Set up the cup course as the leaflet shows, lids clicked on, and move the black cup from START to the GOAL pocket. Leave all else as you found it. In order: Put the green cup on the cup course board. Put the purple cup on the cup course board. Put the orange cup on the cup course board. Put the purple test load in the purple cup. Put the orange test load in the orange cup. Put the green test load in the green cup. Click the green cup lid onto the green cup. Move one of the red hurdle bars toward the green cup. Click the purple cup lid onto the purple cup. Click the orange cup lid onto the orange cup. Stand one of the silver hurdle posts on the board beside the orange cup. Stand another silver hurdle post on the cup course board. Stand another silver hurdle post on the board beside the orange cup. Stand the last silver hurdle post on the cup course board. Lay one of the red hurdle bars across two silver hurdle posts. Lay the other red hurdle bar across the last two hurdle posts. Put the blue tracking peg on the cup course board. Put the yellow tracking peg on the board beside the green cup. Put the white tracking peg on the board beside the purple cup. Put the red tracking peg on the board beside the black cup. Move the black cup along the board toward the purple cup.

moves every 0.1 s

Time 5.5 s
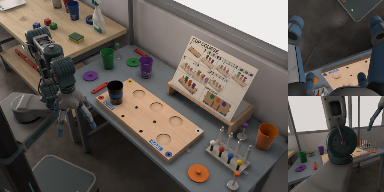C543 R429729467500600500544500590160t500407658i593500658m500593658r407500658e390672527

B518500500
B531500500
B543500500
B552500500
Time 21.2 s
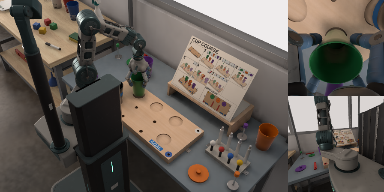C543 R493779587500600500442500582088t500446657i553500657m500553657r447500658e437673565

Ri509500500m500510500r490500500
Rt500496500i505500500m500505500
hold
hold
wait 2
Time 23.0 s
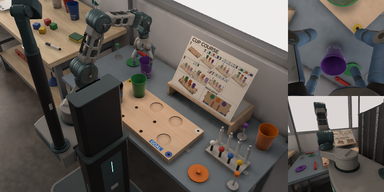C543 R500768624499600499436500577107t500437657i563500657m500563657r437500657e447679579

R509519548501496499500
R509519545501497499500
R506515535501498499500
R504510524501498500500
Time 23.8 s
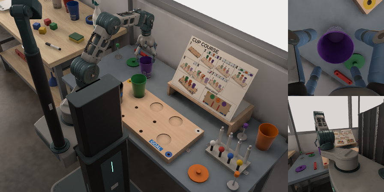C543 R503775643500600500432500573107t500437657i563500657m500563657r437500657e456690593

hold
R501509500t500502500i497500500m500497500r503500500
R500517500t500507500i489500500m500490500r510500500
R500521500t500503500i496500500m500496500r504500500
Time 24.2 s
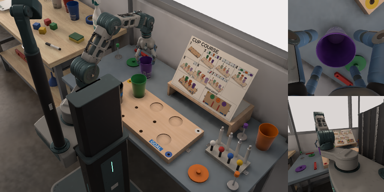C543 R504780643500600500432500573099t500441657i558500657m500558658r442500658e457691593

R500519500t500508499i489500499m500489499r511500499
R500515499t500509500i495500500m500492500r508500500
R500511500t500511500i495500500m500495500r505500500
R500506500t500505500i495500500m500495500r505500500
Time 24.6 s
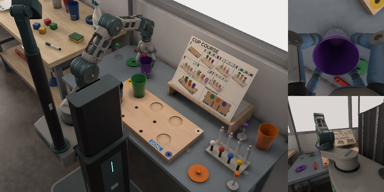C543 R504786643500600500432500574083t500450657i552500657m500552657r448500657e458693595

Rt500501500i496500500
Rt500506499i488500498m500486498r512500498
Rt500512498i480500496m500478495r520500496
Rt500514497i477500495m500475494r523500495
R500494500m500476494
R500483500
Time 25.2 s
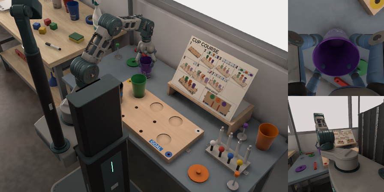C543 R504785643500600500432500573080t500451657i550500657m500550657r451500657e458693595

R500468500
R500455500
R499448500
R499446499500500500500
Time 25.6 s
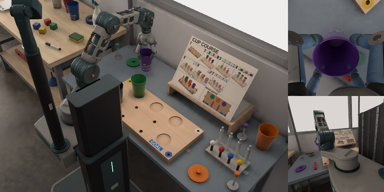C543 R503768643500600500432500573080t500451657i550500657m500550657r451500657e455688591

R497450496
R494459491
R487472484
R479484476
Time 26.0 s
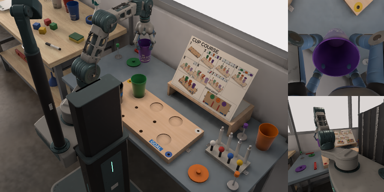C543 R501751639500600500432500574080t500451657i550500657m500550657r451500657e451683586

R477492474
R481496477
R488499486i478501495r522501495
R494500494i478501495r522501495
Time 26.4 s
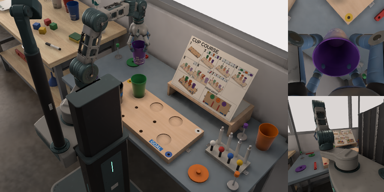C543 R493749630500600500432500573080t500451657i550500657m500550657r451500657e442677579

Ri478501495r522501495
Ri478502495r522501495
Ri478502495r522502495
Ri478502495r522502495
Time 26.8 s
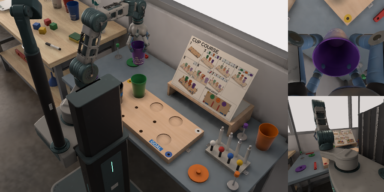C543 R492749630500600500432500573080t500451657i550500657m500550657r451500657e442677579

Ri478502494r522502494 B495500500
Ri478502494r522502494 B487500500
Ri478502495r522502495 B477500500
Ri478502495r522502495 B468500500
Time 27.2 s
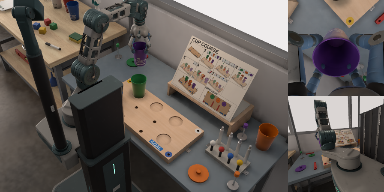C543 R496749626500600500432500574080t500451657i550500657m500550657r451500657e446677575

R501500499i478502495r522502495 B460500500
Ri478502495r522502495 B453500500
Ri478502495r522502495 B447500499
Ri478502495m501476494r522502495 B442500499
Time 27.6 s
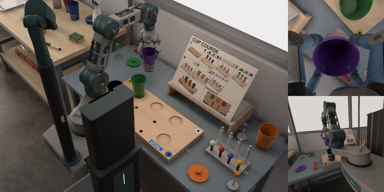C543 R510749611500600500432500574080t500451657i550500657m500550657r451500657e459677559

Ri478502495m501476494r522502495 B437500499
Ri478502495m501476494r522502495 B434500500
Ri478503495m501476494r522502495 B433500500
Ri478503495m501476494r522503495 B434500500
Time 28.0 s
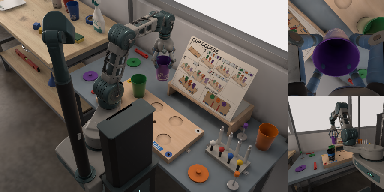C543 R530749589500600500432500574080t500451657i550500657m500550657r451500657e479677538

Ri478503495m501476494r522503495 B435500499
Ri478503495m501476494r522503495 B437500499
Ri478503495m501476494r522503495 B441500499
Ri478503495m501476494r522503495 B446500500
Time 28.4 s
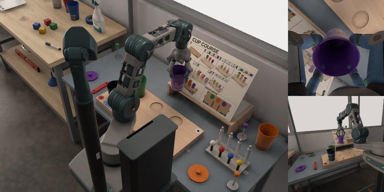C543 R549749568500600500433500574080t500451657i550500657m500550657r451500657e498677517

Ri478503495m501476494r522503495 B453500500
Ri478503495m501476494r522503495 B460500500
Ri478503495m501476494r522503495 B468500500
Ri478503495m501476494r522503495 B477500500
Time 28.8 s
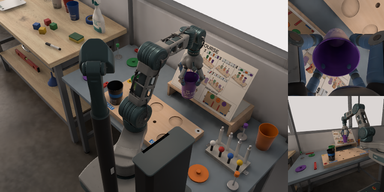C543 R561749554500600500433500574080t500451657i550500657m500550657r451500657e510677504

Ri478503495m501476494r522503495 B486500500
Ri478503495m501476494r522503495
Ri478503495m501476494r522503495
Ri478504495m501476494r522503495
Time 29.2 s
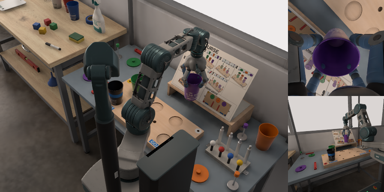C543 R564749552500600500433500574080t500451657i550500657m500550657r451500657e513677501

Ri478504495m501476494r522504495
Ri478504495m501476494r522504495
Ri478504495m501476494r522504495
Ri478504495m501476494r522504495
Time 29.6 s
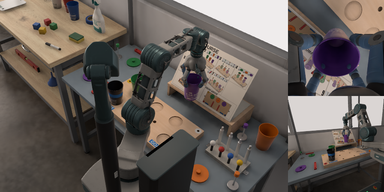C543 R563749552500600500433500574080t500451657i550500657m500550657r451500657e513677501

Ri478504495m501476494r521504495
Ri478504495m501476494r521504495
Ri478504495m501476494r521504495
Ri478504495m501476494r521504495
R497503497t500512498i478504495m501476494r521504495
R492509492i478504495m501476494r521504495
R486517486i478504495m501476494r521504495
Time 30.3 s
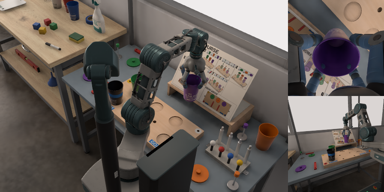C543 R562751550500600500433500574080t500451657i550500657m500550657r451500657e511677500

R481524480i478504495m501476494r521504495
R477529476i478504495m501476494r521504495
R475531475i478504495m501475494r521504495
R475530475i478504495m501475494r521504495
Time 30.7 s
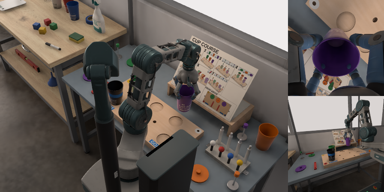C543 R553763541500600500432500574080t500451657i550500657m500550657r451500657e503674494

R476528476i478504495m501475494r521504495
R481523480i478504495m501476494r521504495
R487516486i478504495m501476494r521504495
R492509492i478504495m501476494r521504495
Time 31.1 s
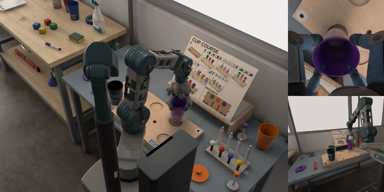C543 R545773533500600500432500574080t500451657i550500657m500550657r451500657e497673491

Ri478504495m501476494r521504495
Ri478504495m501476494r521504495
Ri478504495m501476494r521504495
Ri478504495m501476494r521504495
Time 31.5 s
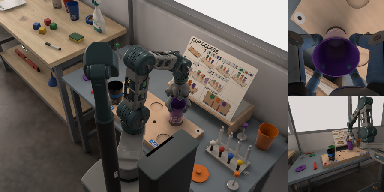C543 R544773532500600500432500574080t500451657i550500657m500550657r451500657e497673490

R500501500i478504495m501476494r521504495
R501506500i478504495m501476494r521504495
R501510500i478504495m501476494r521504495
R501511501i478504495m501476494r521504495
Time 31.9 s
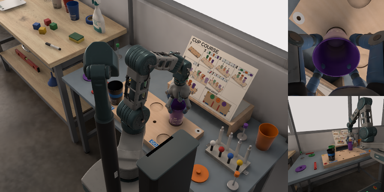C543 R544776532500600500433500574080t500451657i550500657m500550657r451500657e498673491

R500509500i478504495m501476494r521504495
R500505500i478505495m501476494r521505495
Rt500511498i478505495m501476494r521505495
Ri478505495m501476494r521505495
R499500500i478505495m501476494r521505495
Ri479503495m501477494r520503495
Rt500505499i490502498m501489498r510502498
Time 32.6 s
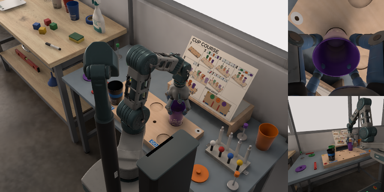C543 R544778532500600500433500574082t500450657i551500657m500551657r450500657e499673492

Rt500499500i501500500m500501500r499500500
Rt500498500i502500500m500502500r498500500
Rt500496500i504500500m500504500r496500500
Rt500490500i510500500m500510500r490500500
Rm500510500r490500500
Ri506500500m500506500r493500500
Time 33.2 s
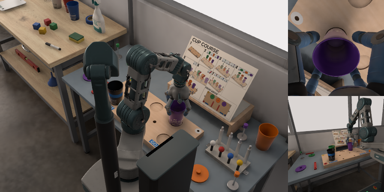C543 R544778532500600500433500574098t500441657i558500657m500559658r442500657e499673492

hold
hold
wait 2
R500489500
R501477499t500497500i503500500m500503500r497500500
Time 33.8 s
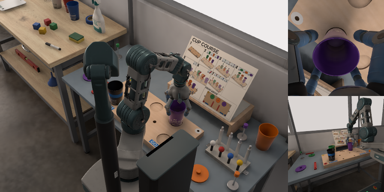C543 R544777532500600500433500574102t500439657i560500657m500561657r439500657e498673492

R506465497500501500500
R514460495500503500500
R524463491500505500500
R533470486500508500500
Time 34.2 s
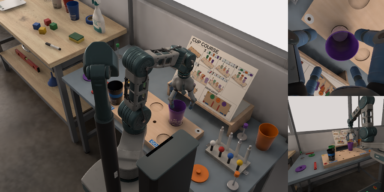C543 R549761530500600500436500576107t500437657i563500657m500563657r437500657e496672487

R542479482500510501500
R547488480500510501500
R550495479499511500500
R550498479499511500500
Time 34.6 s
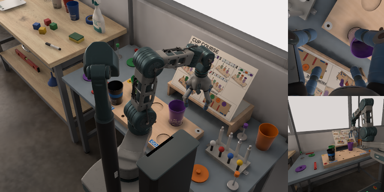C543 R568755522500600500448500585108t500437657i563500657m500563657r437500657e507673487

R549500479500511500500
R549501479500512499500
R549501479500512499500
R549501479500511499500
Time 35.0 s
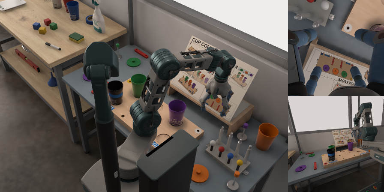C543 R589755513499600500463500593108t500437657i563500657m500563657r437500657e523676487

R550501479500511499500
R549500479500511499500
R548500480501511499500
R549501479501512499500
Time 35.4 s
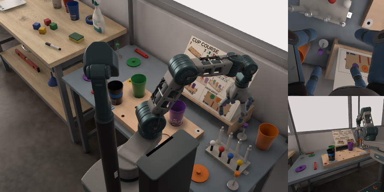C543 R610755504500600500479500598108t500437657i563500657m500563657r437500657e541681485

R549501479500512499500
R549501479500511500500
R548501480500510500500
R546501480500510499500
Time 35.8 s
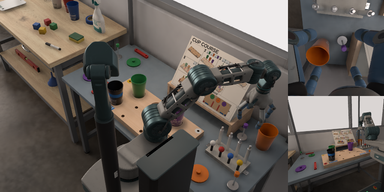C543 R631756494499600499495500600108t500437657i563500657m500563657r437500657e561691480

R535500485501508499500
R523500490501506499500
R511500495e513509492
R504500499e504502495
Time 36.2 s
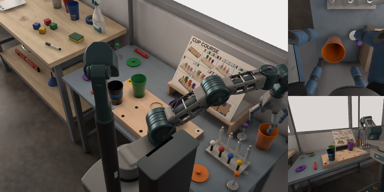C543 R641756489499600500504500600108t500437657i563500657m500563657r437500657e571699476

Re500500497
hold
hold
R504506503
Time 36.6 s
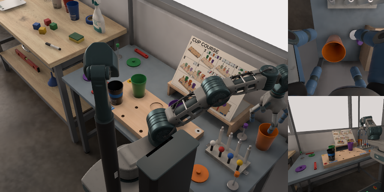C543 R642756490500600500504500600108t500437657i563500657m500563657r437500657e571699475

R509514506500500499500
R514523510501500498500
R518529513501500497500
R520532514501500497500
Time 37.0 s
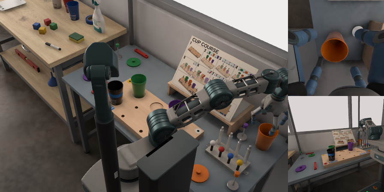C543 R647764493502600501504499600108t500437657i563500657m500563657r437500657e576705476

R519531514501500497500
R514524511
R510515507
R506507503
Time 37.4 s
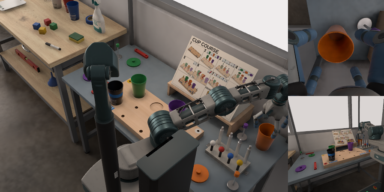C543 R653775498504600501504499600108t500437657i563500657m500563657r437500657e581716478

hold
hold
hold
hold
